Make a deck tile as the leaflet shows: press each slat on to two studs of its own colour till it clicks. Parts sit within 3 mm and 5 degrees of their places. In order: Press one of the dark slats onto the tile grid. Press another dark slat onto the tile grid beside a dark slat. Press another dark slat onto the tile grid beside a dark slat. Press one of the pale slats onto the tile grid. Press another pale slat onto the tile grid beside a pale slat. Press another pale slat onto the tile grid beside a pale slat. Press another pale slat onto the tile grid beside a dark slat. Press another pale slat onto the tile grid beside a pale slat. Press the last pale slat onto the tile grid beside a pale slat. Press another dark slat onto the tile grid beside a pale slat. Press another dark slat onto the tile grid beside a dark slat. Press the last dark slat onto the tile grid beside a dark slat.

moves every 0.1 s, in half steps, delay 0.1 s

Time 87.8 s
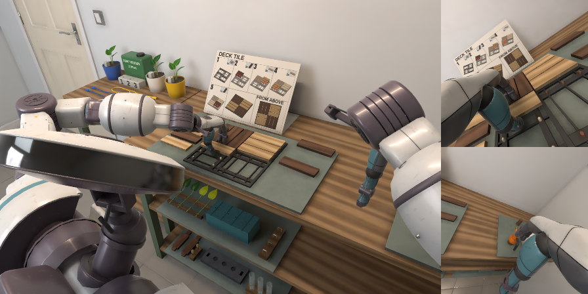C535 R580613378501600500586499551119t521486652i530630654m506630655e593606264 L486670508512598517443521420050t521477653i529408654m506407654e349610472

hold
L497494499496500501500
L494488494491500505500
L489484485488500508500
L484486476489500510500
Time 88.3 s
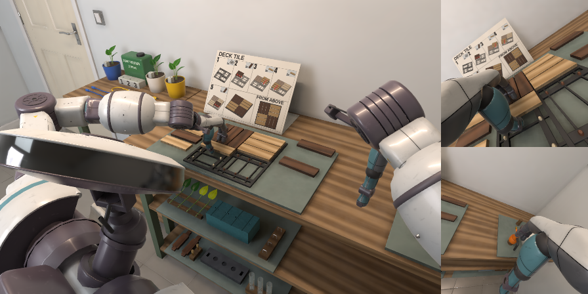C535 R580613378501600500586499551119t521486652i530630654m506630655e593606264 L485669507510599513443517420050t521477653i529407654m506407654e349609471

L483492474490500508500e494488496
L484502478492500507500
L489510487493500504500
L494518494
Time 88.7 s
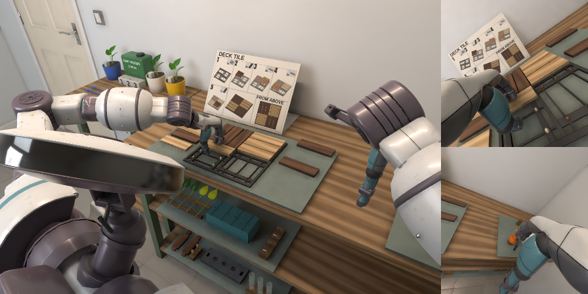C535 R580613378501600500586499551119t521486652i530630654m506630655e593606264 L482668502505600507442509419050t521477653i529407654m506407654e348607471

L497514499
L499508498
L500508500
hold
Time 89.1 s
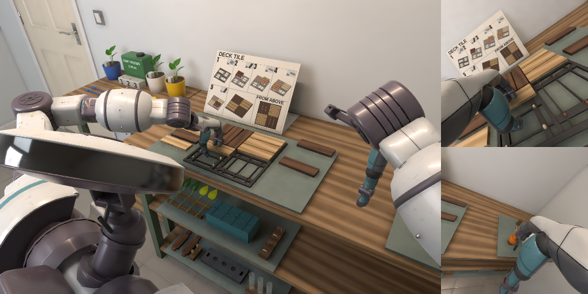C535 R580613378501600500586499551119t521486652i530630654m506630655e592606264 L481669501505600506442508419050t521477653i529406654m506407654e347608471

Li501501500
L500504500
L500498500m501500501
L500488500
L499474503
L488468508
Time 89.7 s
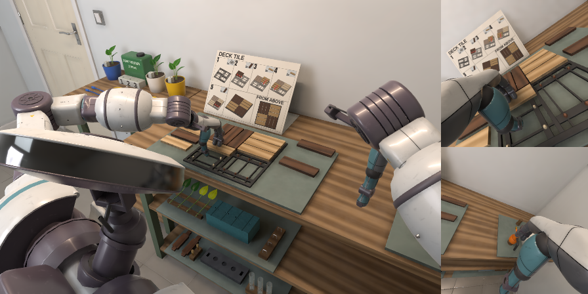C535 R580613378501600500586499551119t521486652i530630654m506630655e593606264 L481668502505600506442508419050t521477653i530407654m506407655e347608471

L471474516m499500499
L450486529499500503500
L429496542497500503500
L416500551495500504500
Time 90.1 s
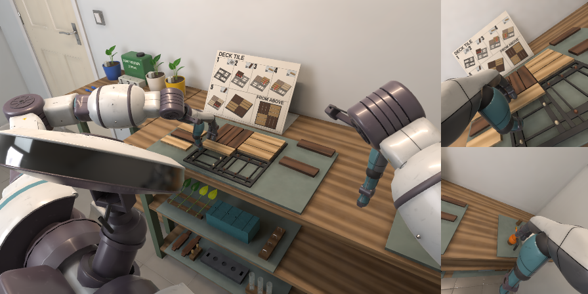C535 R580613378500600500586499551119t521486652i530630654m506630655e593606264 L474663506504600505442507419050t521477653i530407654m506407654e342609468

L408502553
L408502553496498501500
L410506552496498501500
L419512547497500503500
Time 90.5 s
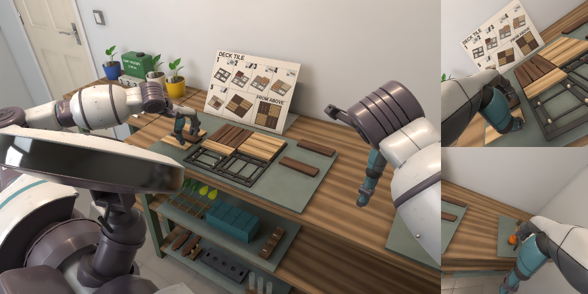C535 R580613378501600500586499551119t521486652i530630654m506630655e592606264 L455664517502600502443503418050t521477653i530407654m505407654e329615460

L435518538497500503500
L457516524
L479512513
L493508504
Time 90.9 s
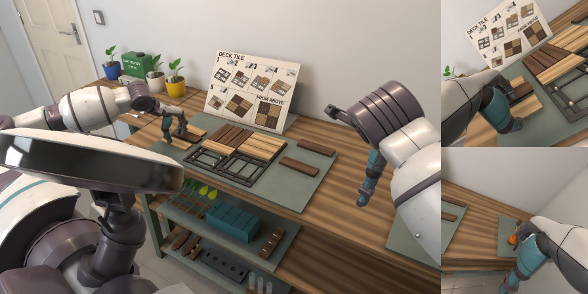C535 R580613378501600500586499551119t521486652i530630654m506630655e592606264 L443667523501600500443501418050t521477653i530407654m505407654e322619454

hold
hold
hold
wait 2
L502510499
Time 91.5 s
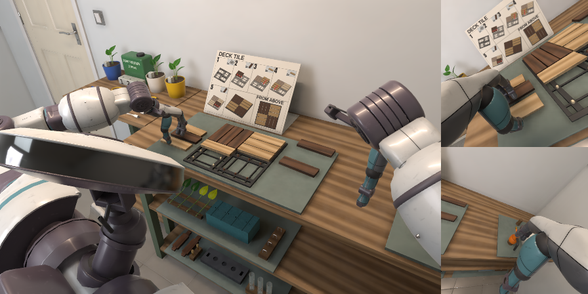C535 R580613378501600500586499551119t521486652i530630654m506630655e592606264 L442668524501600501443501418050t521477653i530407654m505407654e322619454

L502518499
L499522498
L496518493
L489510487
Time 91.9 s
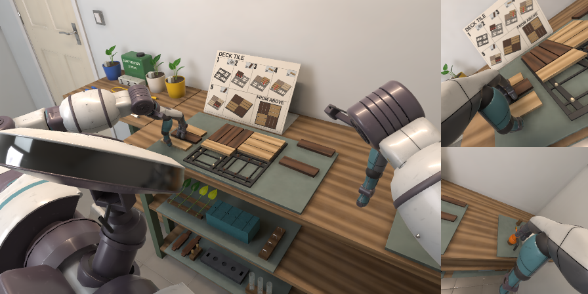C535 R580613378501600500586499551119t521486652i530630654m506630655e593606264 L442671523501600501443501418050t521477653i530407654m505407654e322619454

L486502482
L488500483
L492502490i499500500
L499504498
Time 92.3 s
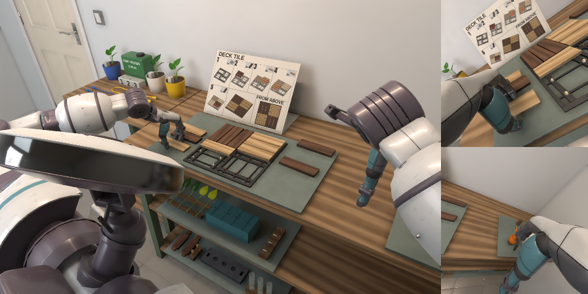C535 R580613378501600500586499551119t521486652i530630654m506630655e592606264 L440672520501600501443501418050t521477653i530407654m505406654e319621452

L504508505502502499500
L504514507m501501501
L501514504
L501508502
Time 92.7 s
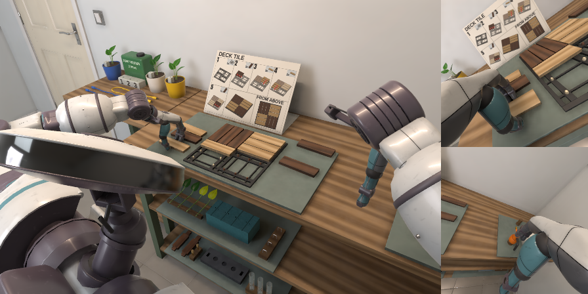C535 R580613378501600500586499551119t521486652i530630654m506630655e593606264 L440673521501600502442502419050t521477653i529407654m506406654e319621451

L500506500
Lm499500499
hold
Lt500499500i501501500m499502499
Lt500495500i501505500m500506500
Lt500492500i500508500m500509500
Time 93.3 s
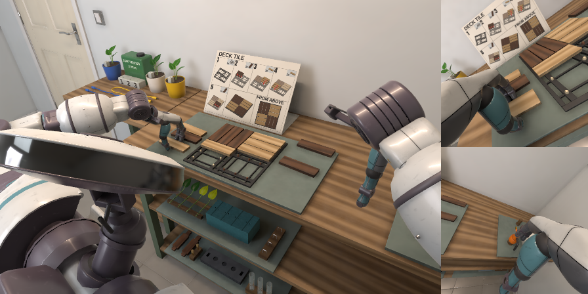C535 R580613378501600500586499551119t521486652i530630654m506630655e592606264 L440674521501600501442502419050t521477653i529407654m505407654e319621452

Lt500490500i500504500m500504500
Lt500495500i500504500m500505500
Lt500498500i500501500m501500500
Lt501494499i500504500m500502500
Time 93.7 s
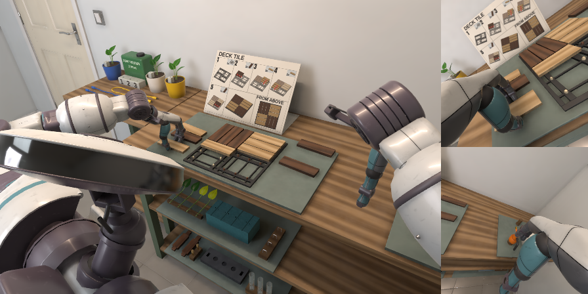C535 R580613377501600500586499551119t521486652i530630654m506630655e592606264 L440673521501600501442502419042t521475654i530413655m505413654e319621452

L501506502t501488498i500506499m500503499
L501504502t501486498
L501494502t501485498i500507499m500505499
L501478502
L502456499i500508498
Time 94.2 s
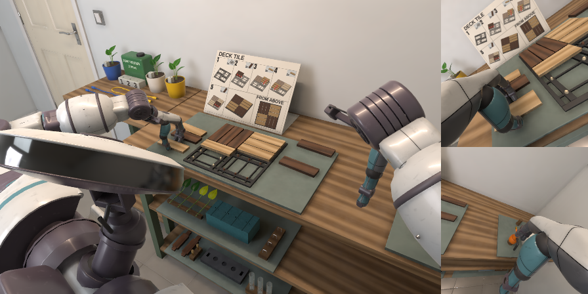C535 R580613378501600500586499551119t521486652i530630654m506630655e592606264 L440673521501600501442502419040t521474653i530414655m506414654e319621452

L505444496
L521454487503500497500
L540474474505500496500
L567490459507500496500
